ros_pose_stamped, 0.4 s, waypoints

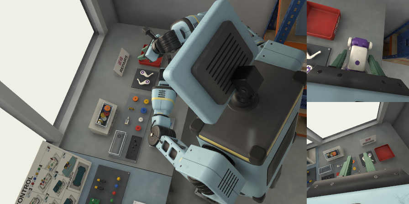R 545 -80 351, 67 13 -73, 21 -98 1, 34. L 474 -214 67, 20 -57 -80, -94 -34 0, 64. Base. Camera -19 451 1397, 33 -30 -89, -81 -57 -10
right_pose: {position: {x: 0.5448, y: -0.0798, z: 0.3508}, orientation: {x: -0.925, y: -0.099, z: -0.364, w: 0.032}}
right_gripper: {position: 0.0339}
left_pose: {position: {x: 0.4744, y: -0.2135, z: 0.0668}, orientation: {x: 0.774, y: -0.547, z: 0.261, w: 0.182}}
left_gripper: {position: 0.0640}
base: {forward: 0.0000, left: 0.0000, turn_left: 0.000}

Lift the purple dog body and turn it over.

right_pose: {position: {x: 0.5447, y: -0.0797, z: 0.3508}, orientation: {x: -0.925, y: -0.099, z: -0.364, w: 0.032}}
left_pose: {position: {x: 0.4746, y: -0.2137, z: 0.0667}, orientation: {x: 0.777, y: -0.543, z: 0.262, w: 0.181}}
left_gripper: {position: 0.0240}
base: {forward: -0.0003, left: 0.0001, turn_left: 0.000}
